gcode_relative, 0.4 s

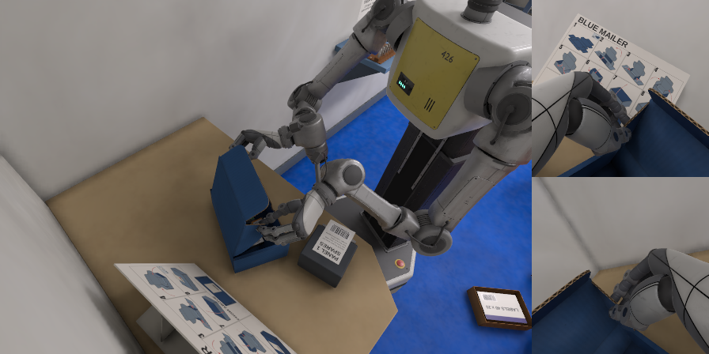R 651 -37 179, 79 39 -47, 47 -88 6, 1, tips 17 44 134, 25 62 136, 7 59 136, -11 56 130. L 643 177 179, 82 -33 -47, -40 -91 -6, 1, tips 18 -45 133, 25 -64 135, 7 -60 135, -11 -55 130. Base. Camera 799 522 814, -26 -59 -77, -93 36 4

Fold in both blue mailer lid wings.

T1 G91 G1 X-22.2 Y-0.9 Z-26.4 A0.2 B-5.7 C0.3 S0.6
T1 M100 (thumb) 0.5 1.1 -1.0
T2 G91 G1 X-21.6 Y-0.2 Z-25.5 A0.1 B-5.8 C-0.2 S0.0
T2 M100 (ring) 0.0 1.1 0.0
